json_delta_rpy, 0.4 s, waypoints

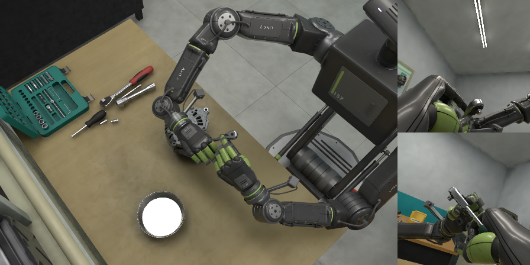R 539 -112 1001, -11 80 -59, 19 60 78, 0, tips 24 51 119, 20 41 64, 6 39 68, -10 38 63, -20 31 57. L 509 -133 1067, -29 -96 -3, -47 16 -87, 0, tips 15 -36 124, 16 -57 125, 6 -44 67, -10 -41 59, -22 -41 53. Camera 855 181 1968, -30 -37 -88, -76 65 -1

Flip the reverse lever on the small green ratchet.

{"right": {"position": {"x": 0.0, "y": -0.3, "z": 0.8}, "rotation": {"roll": -0.2, "pitch": 0.1, "yaw": 0.0}, "grip": 0.12, "thumb": {"thumb_x": -8.3, "thumb_y": -40.3, "thumb_z": 5.5}, "index": {"index_x": 0.4, "index_y": -2.3, "index_z": 7.5}, "middle": {"middle_x": 0.1, "middle_y": -2.0, "middle_z": 8.1}, "ring": {"ring_x": -0.1, "ring_y": -2.4, "ring_z": 7.5}, "little": {"little_x": 1.1, "little_y": -1.4, "little_z": 6.8}}, "left": {"position": {"x": -0.4, "y": 0.1, "z": 0.6}, "thumb": {"thumb_x": 2.0, "thumb_y": -18.6, "thumb_z": -7.1}, "index": {"index_x": 2.9, "index_y": 17.1, "index_z": -7.3}, "middle": {"middle_x": 0.0, "middle_y": 0.0, "middle_z": -4.1}, "ring": {"ring_x": 0.0, "ring_y": -0.7, "ring_z": -2.4}, "little": {"little_x": 0.0, "little_y": -1.1, "little_z": -2.2}}}
